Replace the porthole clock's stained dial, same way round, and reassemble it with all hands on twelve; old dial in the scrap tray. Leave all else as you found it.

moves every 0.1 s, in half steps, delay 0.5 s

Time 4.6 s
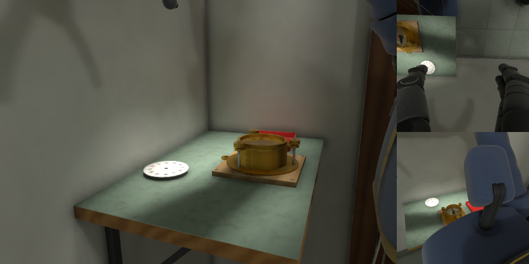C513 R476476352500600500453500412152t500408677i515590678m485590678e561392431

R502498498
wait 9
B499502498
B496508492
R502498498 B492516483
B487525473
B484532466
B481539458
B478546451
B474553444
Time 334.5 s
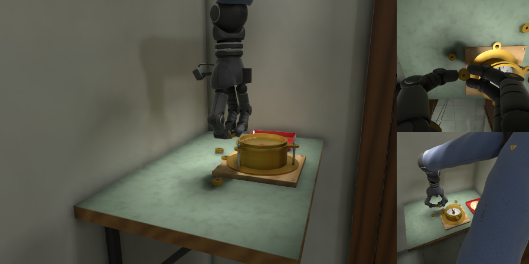C513 R516543417499600500537500593015t500480658i515517660m485518659e621410406

hold
R499498496502498500500
hold
hold
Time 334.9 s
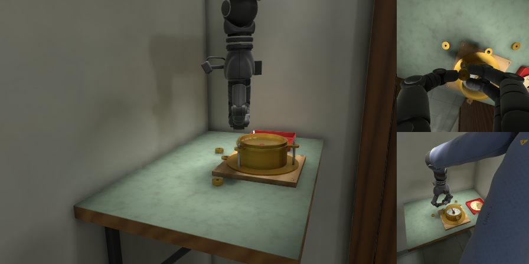C513 R521540422500600500515500599015t500480658i515517660m485518659e624408404

hold
R498504498
R498514498
R499524496
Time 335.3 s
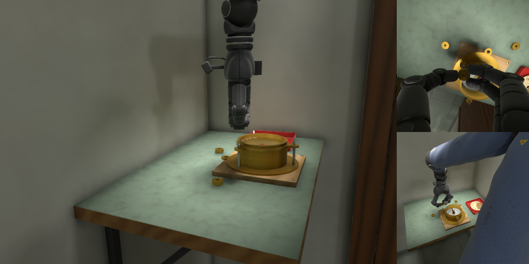C513 R521540422500600500514500599015t500480658i515517660m485518659e624408404

R498530498
R498524498
R498516498
R498508498
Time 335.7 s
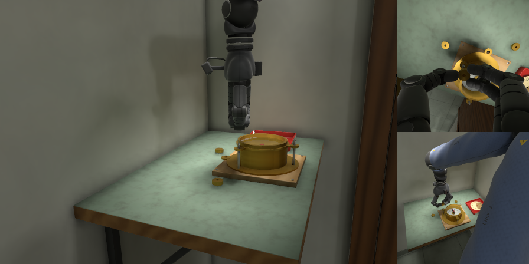C513 R521542422500600500514500599015t500480658i515517660m485518659e623408405

R498504498
hold
hold
R500498498
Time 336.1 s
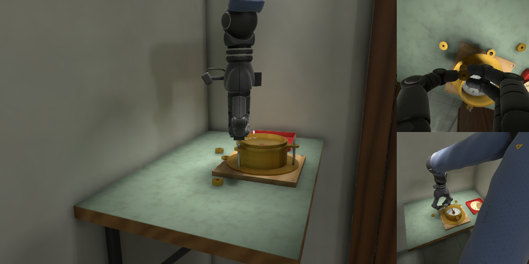C513 R521547422500600500514500599015t500480658i515517660m485518659e622411407

hold
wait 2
R499500496i500495497
R499502496
R499504496
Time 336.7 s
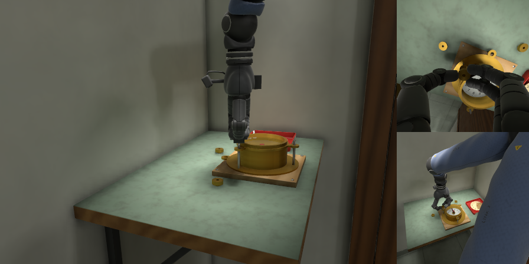C513 R521548422499600500514500599015t500480658i515517660m485518659e622412407

R500504498
R500504498
R498504498
hold
hold
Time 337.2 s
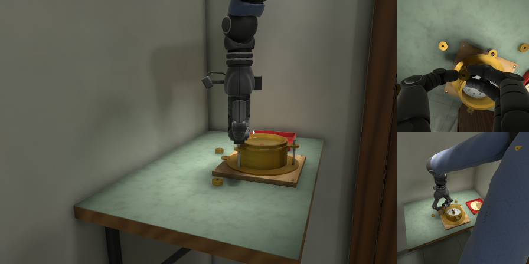C513 R521549422500600500514500599014t500480658i515517659m485517659e621412408

hold
Rt500502499i500498499m500499500
Rt500500499i500499500m500499500
Rt500499500i500501500m500501500
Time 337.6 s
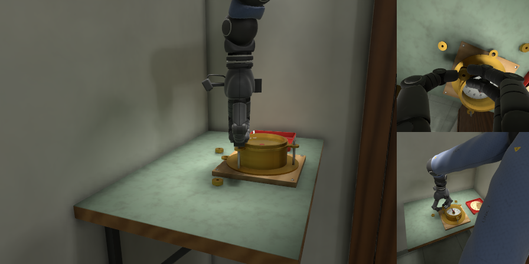C513 R521550422500600500514500599014t500480658i515517659m485517659e621413408

Rt500497500i500503500m500503500
Rt500496500i500505500m500505500
R500498498t500496500m500505500
Rt500497500i500503500
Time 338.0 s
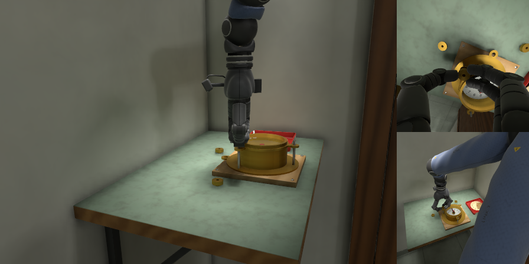C513 R521550422499600500514500599015t500480658i515517660m485518660e621413408

Rt500506500i500496500m500496500
hold
hold
Rt500503500i500501500m500495500
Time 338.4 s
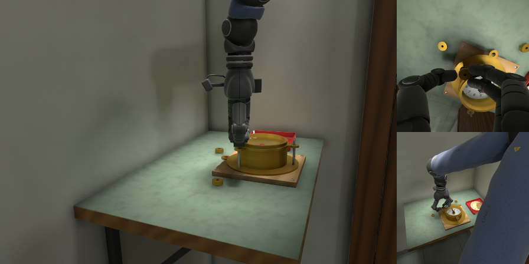C513 R521550422499600500514500599023t500476658i515521660m485522660e621413408

Rt500498500i500501500m500499500
Rt500502498i500497498m500497498
R498500498t500505497i500494498m500495497
Rt500504498m500496498
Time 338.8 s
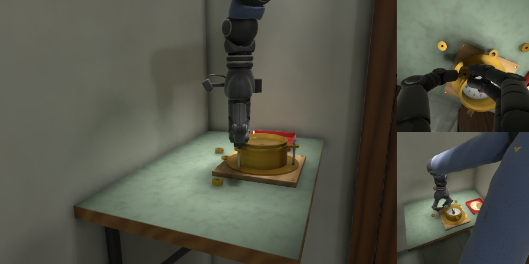C513 R521550422499600500514500599015t500481659i515520660m485518660e621413408

Rt500505498i500494498m500495498
R498498498500520500500t500506497i500493497
R498498498498560500500t500507497i500492497m500494497
R498498500498590500500t500505498i500493498
R498498500500600500500t500506497i500493497e505530527
R498500500500602498500i500493497
R498500500500602500500t500507496
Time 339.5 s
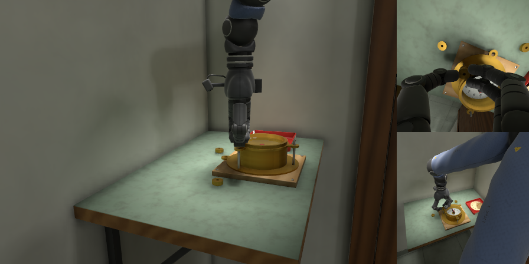C513 R521550422499600500519500598015t500481658i515519660m485518660e622413409

R500500500500602500500e509534525
R500500502500602500500
R500498502500604498500
R500498502500602500500e505532523
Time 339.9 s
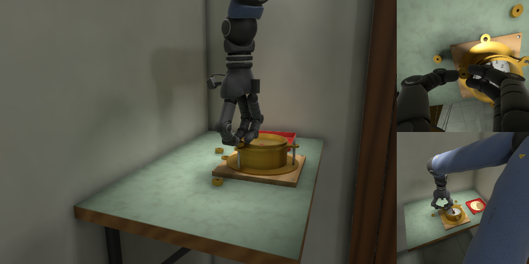C513 R521550422500600500583500556014t500481658i515519660m485517660e623419414

R502498502500602500500
R502498500500602500500
R504498501500602500500e505530521
R504498501500602500500
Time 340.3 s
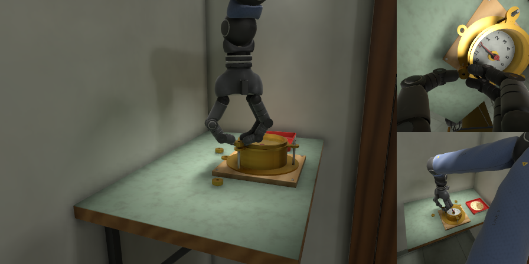C513 R520550422500600500600500496014t500481658i515518660m485517660e625425419

R504498501500602500500
R504498501500600500500e506528519
R506498499500602500500
R506498499500602500500
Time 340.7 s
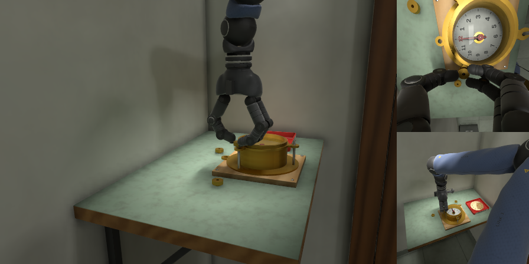C513 R520550423500600500571500430014t500481658i515518660m485517660e627431423

R506498499498602500500e506528515
R506498497498600500500
R504498497500600500500
R505498495500602500500e502526512
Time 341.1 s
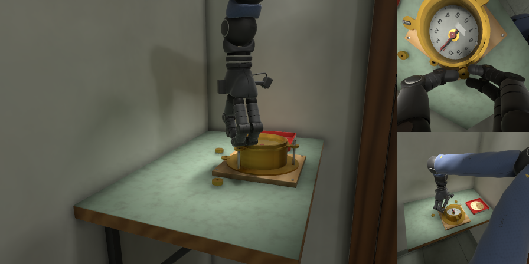C513 R521550423500600500505500400014t500481658i515518660m485517660e628436427

R503498494500600500500
R503498494500596500500
R503498494500592500500e499492496
R501498494500592500500e497480492
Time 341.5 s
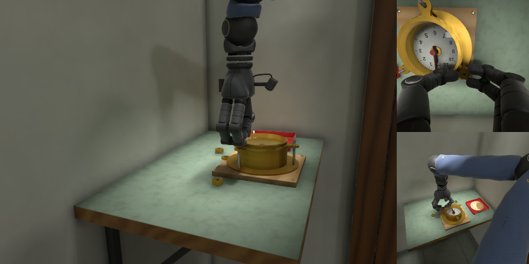C513 R521550423500600500437500422014t500482658i515519660m485518660e629442430

R501498494500594500500t500505497m500494497
R499498496500596500500e501520510
R499498496500588500500t500504498i500495497m500496498
R499498496500556500500t500501499i500498499m500499499e498502500
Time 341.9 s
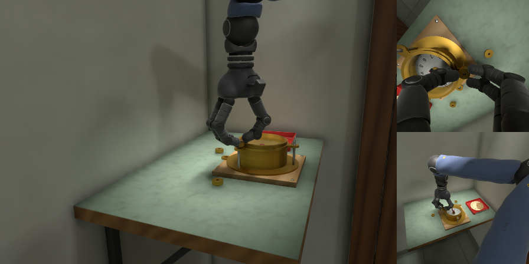C513 R522550423499600500402499481014t500482658i515519660m485518660e630444431

Rt500499500i500501500m500501500e499484492
R500496498500502500500t500498500i500503500m500503500e500478488
R500494498500492500500t500496500i500504500m500504500e499480490
R498494500500456500500t500495500i500504500m500505500e500478488
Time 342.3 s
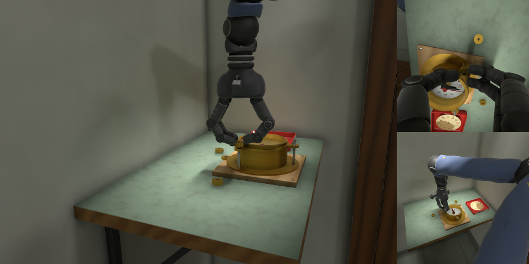C513 R522550422500600500412500547014t500482658i515519660m485518660e629445431

R498492500500420500500t500496501m500503500
R498494500500402500500e498478488
R498496500500398500500
R498498500502398500500t500499500e496476485
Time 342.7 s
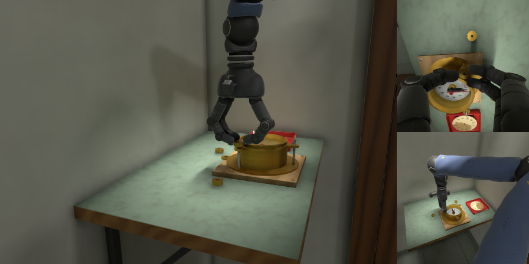C513 R522550422500600500415500553019t500480658i515521660m485521660e629441429

R498498500500398500500
R498496498500400500500e494476485
R498496498500400500500
R498498498502400500500e492476483
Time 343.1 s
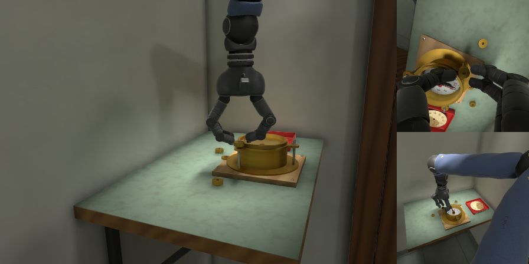C513 R522549423500600500400500491025t500476658i515524660m485523660e628436426

R498500498502400500500
R496498498500404500500e495494495
R498498498500410500500
R498498498500406500500
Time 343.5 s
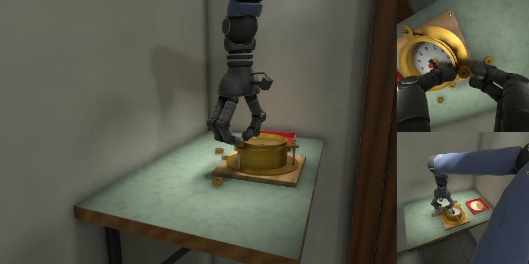C513 R521549423500600500432499427026t500475658i515524660m485523660e628430423

R499496496500402500500e490476481
R497496496502400500500
R497498496502400500500
R499498496500398500500e489474478
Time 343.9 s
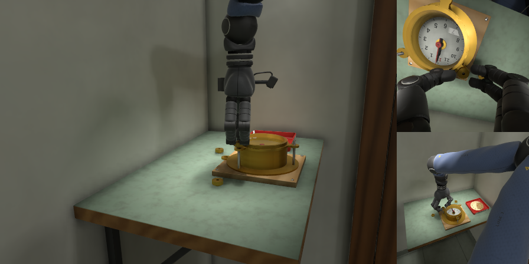C513 R521550423500600500495500400026t500475658i515524660m485523660e627427421

R501498496500400500500
R499496496500400500500
R499498496500400500500e489474476
R499498496500400500500
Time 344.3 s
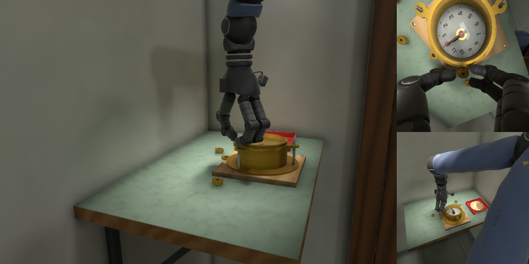C513 R521549423500600500562500422026t500475658i515524660m485523660e625422416

R501498496502396500500
R501498496500398500500e487474472
R501496496500400500500
R500498498500400500500
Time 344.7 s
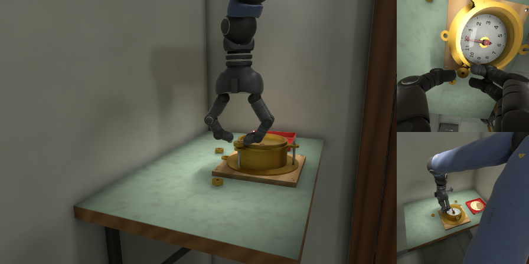C513 R521549423500600500598500483026t500475658i515524660m485523660e622416411

R500498498500400500500e485474474
R500500498500398500500
R500500498500402500500t500502501i500497500m500497500
R501504496500434500500t500505501i500494500m500495500e488488482
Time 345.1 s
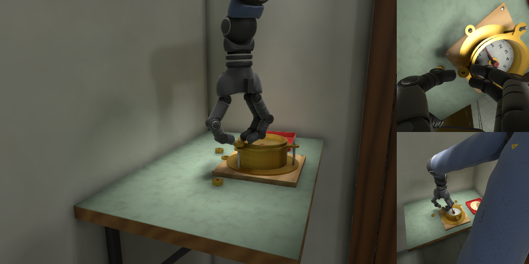C513 R521549422500600500579500561026t500475658i515524660m485523660e619409404

R500502498500472502500t500505500m500495500
Rt500504500i500494500m500495500
Rt500503500i500500499m500495500
Rt500498500i500500499m500495500
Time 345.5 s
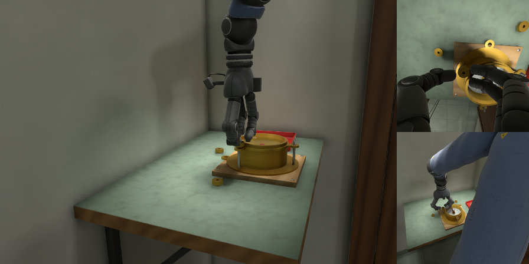C513 R521550422500600500527500596025t500476658i515523660m485523660e616404398

Rm500495500
R498500498500502500500m500495500
R497498496500532500500t500503499i500497499m500498499
R497498496500572500500t500508496i500494497m500496497
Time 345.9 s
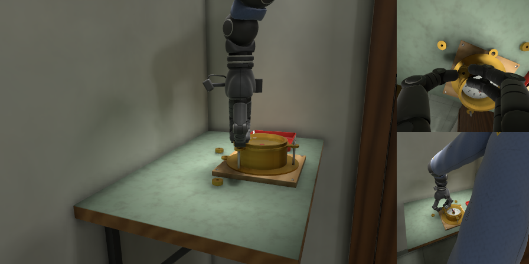C513 R521550422500600500515500599016t500480659i515519661m485517660e616403397

R497498496500596498500t500512494i500490496m500491495
R496498498500600498500t500512494i500490495m500490494e510528532
R496498498500602500500i500489495
R498498498500602500500
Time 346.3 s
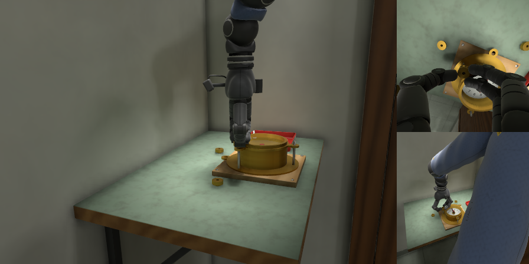C513 R521550422500600500523500597016t500479659i515520660m485514661e616404398

R498498498500602500500e512530532
R498498498500600500500
R500498498500600500500
R500498498500600498500e508532529
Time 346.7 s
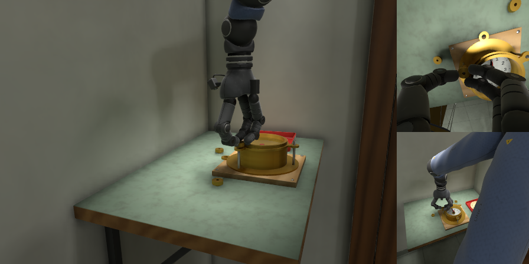C513 R521550422500600500580500559013t500481658i515520660m485514660e619409405

R500498498500602498500
R500498498500602500500e507530525
R502498498500600500500
R502498498500602500500
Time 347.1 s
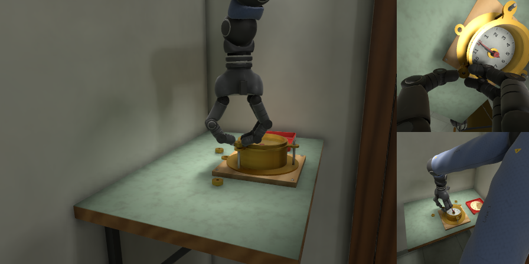C513 R520550422499600500599501490013t500481658i515519660m485514660e623416411

R502498498498602500500e507534525
R502498498498602500500
R502498498500600500500
R502498496500602500500e507532523
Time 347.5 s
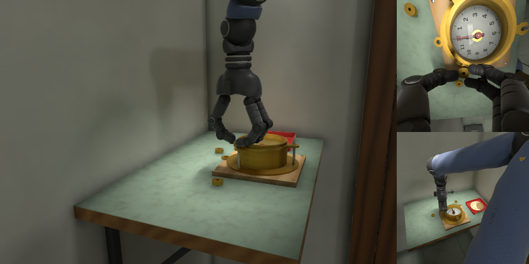C513 R520550423499600500567501426013t500481658i515519660m485513660e624421416

R502498496500602500500
R502498496500600500500
R502498496500602500500e506530519
R502498496498602500500
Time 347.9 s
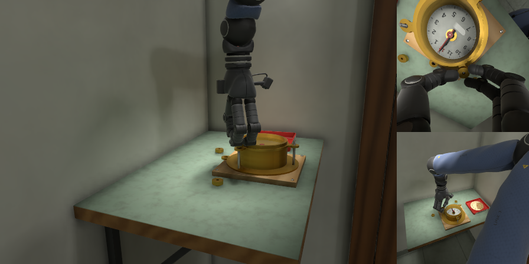C513 R520550423500600500500500400013t500481658i515519661m485513661e626428421

R503498494500602500500
R503498494500602500500e506528517
R503498494500602500500
R501496494500602500500e504526515
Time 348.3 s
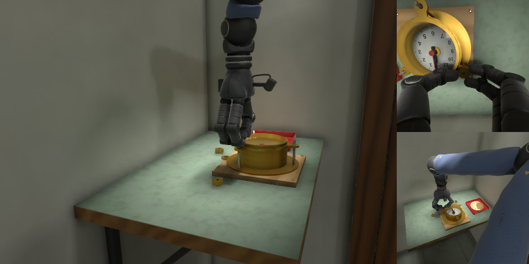C513 R521550423500600500426500432013t500481658i515519661m485514661e627433425

R501496494500602500500
R499496494500600500500t500510495i500490495m500492496e502524514
R499496496500566500500t500504498i500496498m500497498e501508506
R499498496500528500500t500499500i500501500m500501500e499490496
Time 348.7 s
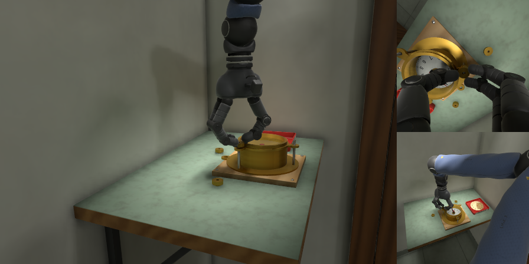C513 R521550423500600500400500490013t500481658i515519661m485514661e628439428

R499496496t500498500i500502500m500502500e499480490
R499494496500498500500t500496500i500504500m500504500e500480488
R499492496500468500500t500495500i500505500m500505500e498478486
R498492498500428500500t500496500m500509499e498476486
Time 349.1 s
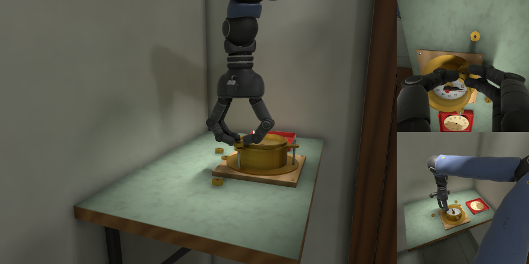C513 R522550423500600500416500554013t500481658i515519661m485514661e629442430

R498494498500404500500i500501499m500509499e498476486
R498496498500400500500m500505499
R498498500500398500500m500501500e496480487
R496496499500400500500
